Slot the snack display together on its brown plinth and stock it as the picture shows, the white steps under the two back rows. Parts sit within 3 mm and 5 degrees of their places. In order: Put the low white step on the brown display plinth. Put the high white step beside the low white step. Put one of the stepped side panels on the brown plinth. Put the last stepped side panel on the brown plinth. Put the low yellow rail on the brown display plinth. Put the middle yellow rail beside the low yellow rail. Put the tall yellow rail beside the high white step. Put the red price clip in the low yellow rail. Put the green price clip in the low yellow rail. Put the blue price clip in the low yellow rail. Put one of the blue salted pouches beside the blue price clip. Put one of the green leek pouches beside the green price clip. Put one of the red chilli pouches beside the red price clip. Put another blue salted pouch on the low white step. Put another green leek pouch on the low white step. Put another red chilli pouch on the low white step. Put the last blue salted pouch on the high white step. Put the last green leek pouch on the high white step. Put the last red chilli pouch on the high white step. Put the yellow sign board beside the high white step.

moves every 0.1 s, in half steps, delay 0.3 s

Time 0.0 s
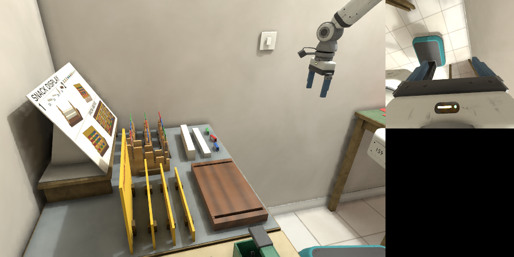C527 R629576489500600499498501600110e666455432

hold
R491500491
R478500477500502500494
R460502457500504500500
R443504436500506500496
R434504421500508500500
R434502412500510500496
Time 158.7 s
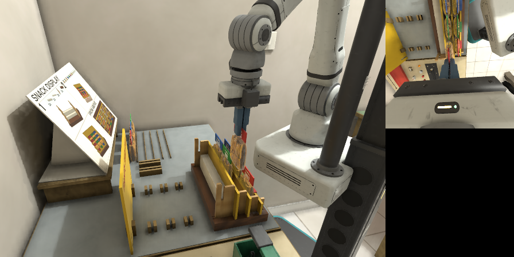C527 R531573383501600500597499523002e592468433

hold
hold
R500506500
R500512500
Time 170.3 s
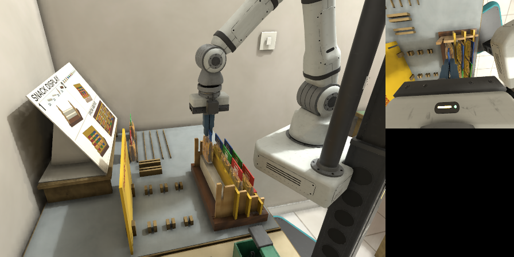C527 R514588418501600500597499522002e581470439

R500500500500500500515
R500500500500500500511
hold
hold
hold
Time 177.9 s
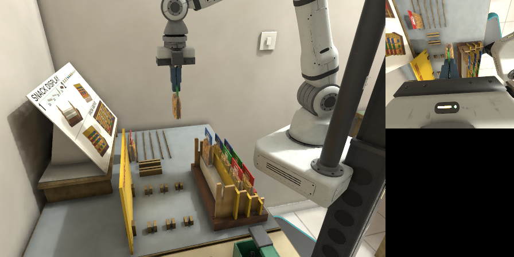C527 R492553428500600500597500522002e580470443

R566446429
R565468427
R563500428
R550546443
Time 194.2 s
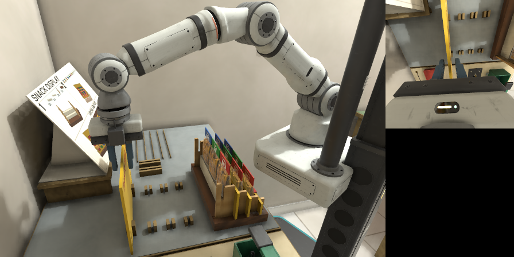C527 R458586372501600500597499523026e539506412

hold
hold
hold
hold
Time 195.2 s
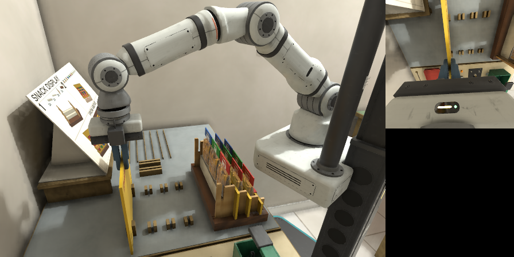C527 R458586372501600500597499523006e539506412

R536432511
R564434518
R581438526
R586440528
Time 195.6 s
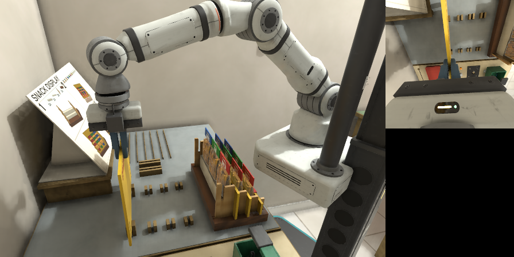C527 R460574372500600500597500523006e543500414

R589444529
R589444529
R590446530
R589448529
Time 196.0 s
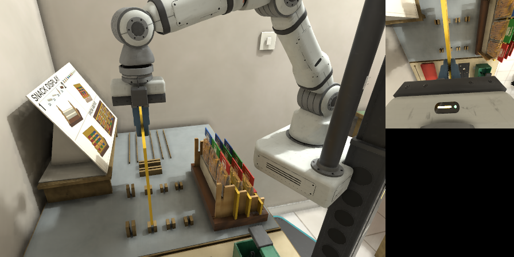C527 R476562377500600500597500523006e559484421

R593450529
R593454529
R589462529
R581474526
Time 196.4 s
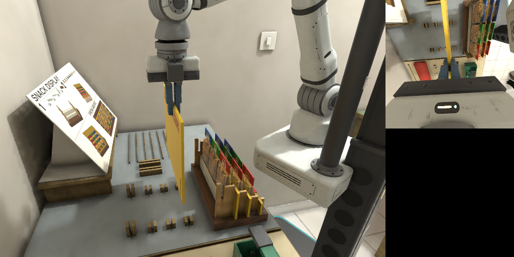C527 R495551383500600500597500523006e576474429

R560494518
R536510511
R513512505
hold
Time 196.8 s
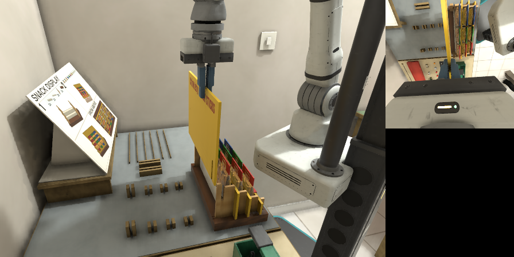C527 R511545389500600500597500523006e589469435

hold
R500504500
R500512500
R502518499
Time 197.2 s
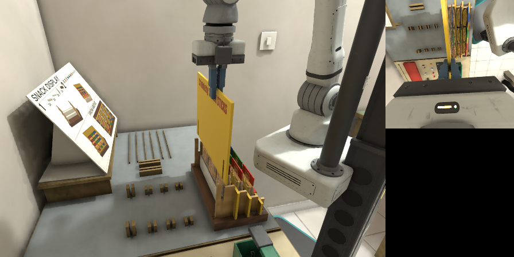C527 R516547390501600500597499523006e592468437

R500522500
R500526500
R501532502
R500534500
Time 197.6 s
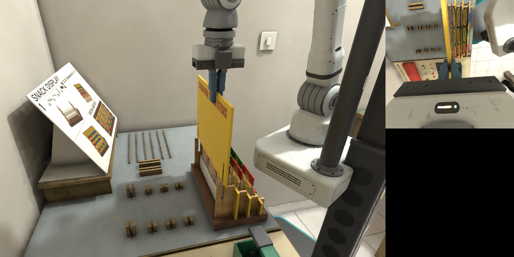C527 R516550390501600500597499523006e592468437

R500534500
R500534500
R500532500
R501526502
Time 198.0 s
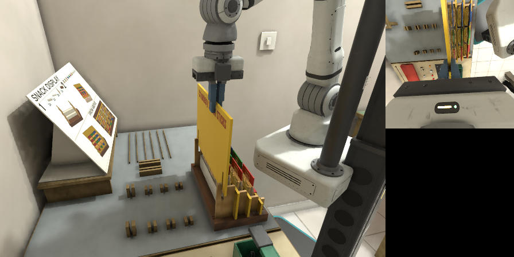C527 R516557390501600500597499523006e590468436

R500522500
R500524500
R500530500
R500532500
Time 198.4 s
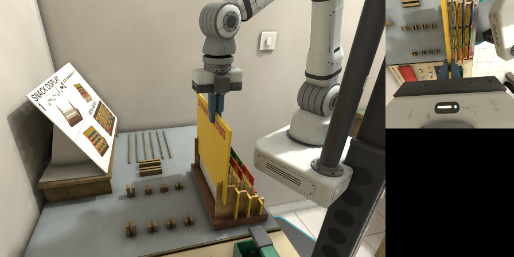C527 R516564390501600500597499523006e588469435

R500532500
R501534502
R501534502
R500530500
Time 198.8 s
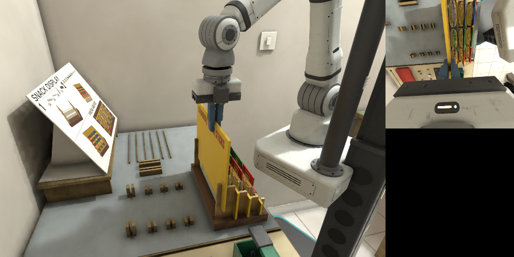C527 R516570390501600500597499523006e586470433

R500526500
R500516500
hold
hold
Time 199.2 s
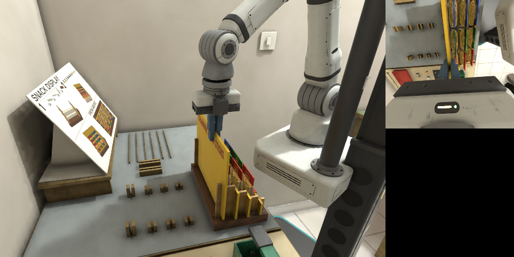C527 R516577390501600500597499523006e583471432

R500502500500500500515
R500502500500500500510
hold
hold
hold
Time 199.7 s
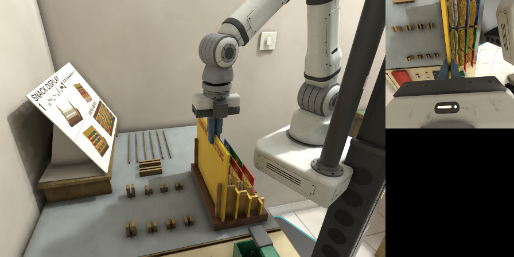C527 R516578390501600500597499523008e583471431

hold
R500498500
hold
hold
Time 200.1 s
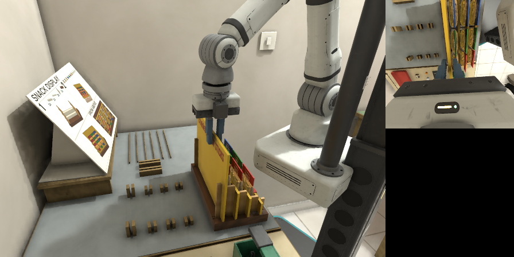C527 R516578390501600500597499523016e583471431

hold
R500482500
R500464504
R495458522
R489466543500500500508
R481486571
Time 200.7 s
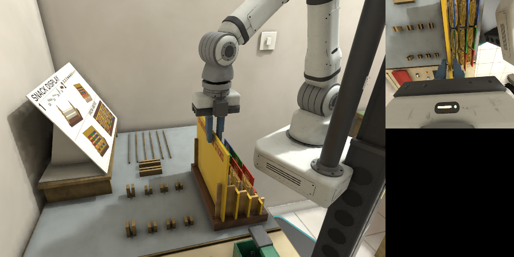C527 R516574390501600500597499523016e584470432

R476506593500500500524
R475520605
R473522606500500500522
R475524605
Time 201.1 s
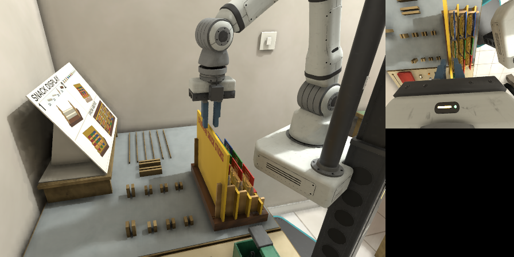C527 R512571403501600499597499523028e586469438

R472526604503500501517
R474528603
R474528603503500501522
R475530605
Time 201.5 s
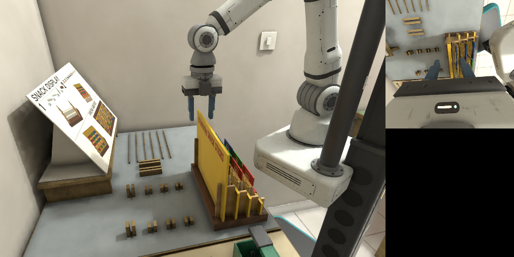C527 R507575422501600499597499523054e585469442

R474532603500500500500
R475532596
R477534586
R483532563
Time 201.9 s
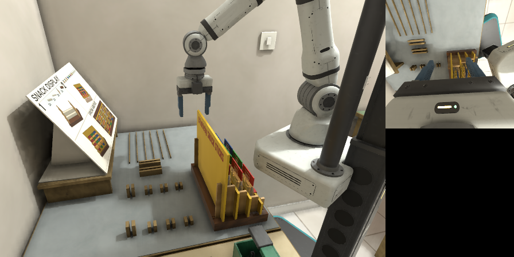C527 R501582446501600499597500523080e578471448

R490526540
R495514518
hold
hold
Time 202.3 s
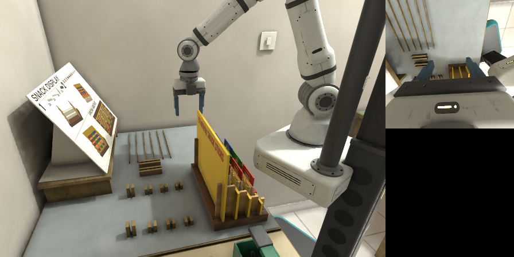C527 R498588459501600499597499523080e572473452

hold
hold
hold
hold
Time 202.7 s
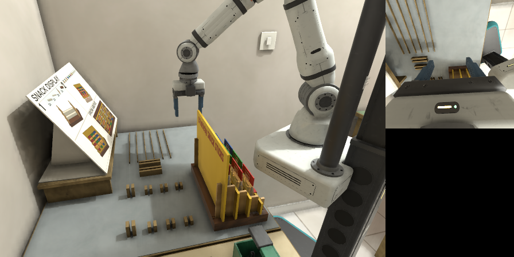C527 R498589461501600499597500523080e570474453

hold
hold
hold
hold
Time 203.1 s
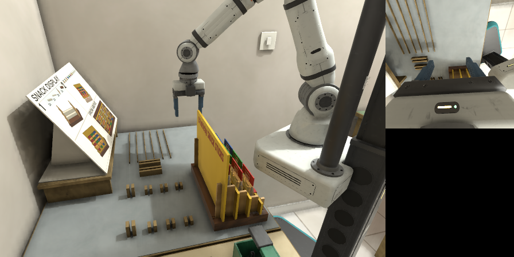C527 R498589461501600499597500523080e570474453

hold
hold
hold
hold
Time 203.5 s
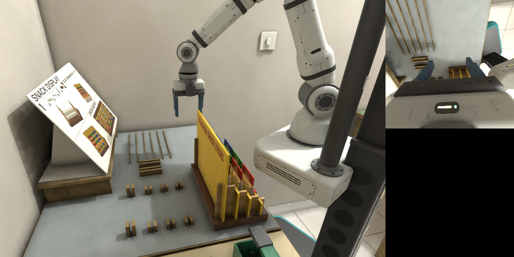C527 R498589461501600499597500523080e571474453

done
